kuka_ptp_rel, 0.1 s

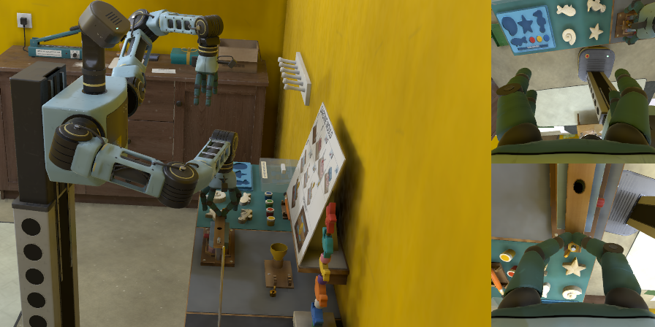R joints 73 4 -84 86 -107 94 68, 411 72 88, 0 0 -100, -97 -23 0, 0, tips 18 -7 131, 19 5 129, -19 46 131, -19 -46 131. L joints 11 123 22 122 -45 97 -52, 316 292 371, 0 0 -100, 0 -100 0, 112, tips 19 66 131, 19 -66 131, -19 -66 131, -19 66 131. Torso joints 669. Base. Camera 639 -1681 1011, -8 91 -40, 99 12 6

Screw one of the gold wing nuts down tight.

R: PTP_REL {A1 0.01, A2 0.04, A3 -0.04, A4 0.07, A5 0.04, A6 0.02, A7 -0.24}
R: GRIP(1.8)
R: SET_thumb({thumb_x -0.2, thumb_y -9.0, thumb_z 0.5})
R: SET_index({index_x 0.0, index_y 9.9, index_z 1.5})
R: SET_middle({middle_x 0.0, middle_y -11.3, middle_z 0.5})
R: SET_ring({ring_x 0.0, ring_y 11.3, ring_z -0.6})
